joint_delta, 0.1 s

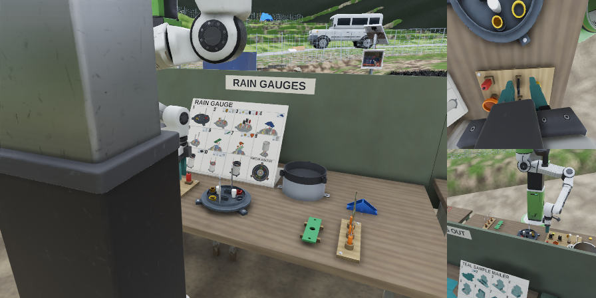R joints -98 82 126 105 -70 -59 70, 565 261 87, 0 0 -100, -100 -7 0, 34. Torso joints 541. Base. Camera -340 -272 548, 88 35 -33, 36 -93 0

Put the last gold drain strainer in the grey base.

R461520504432437531627500 T501 B500500500
